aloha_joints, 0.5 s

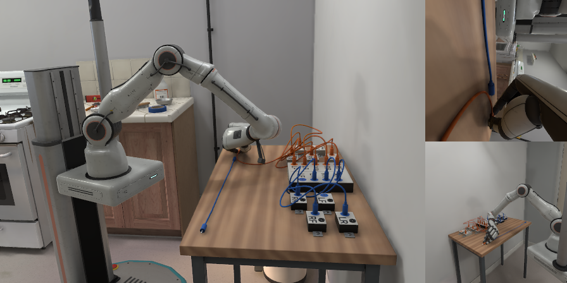R joints -26 44 89 11 116 113, 411 415 876, -25 79 -55, -96 -28 4, 0, tips 20 54 176, 22 83 180, 9 62 104, -14 57 93, -30 56 84. Torso joints 468. Base. Camera 1065 -902 1347, -49 83 -28, 87 50 -6
[-0.447, 0.765, 1.557, 0.188, 2.027, 1.967, 0.00, 0.020, 0.054, 0.176, 0.022, 0.083, 0.180, 0.009, 0.062, 0.104, -0.014, 0.057, 0.093, -0.030, 0.056, 0.084, 0.468, 0.000, 0.000, 0.000]

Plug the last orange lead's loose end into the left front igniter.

[-0.450, 0.763, 1.559, 0.191, 2.009, 1.978, 0.00, 0.023, 0.073, 0.170, 0.027, 0.057, 0.171, 0.009, 0.062, 0.095, -0.014, 0.058, 0.085, -0.029, 0.057, 0.077, 0.468, 0.000, 0.000, 0.000]
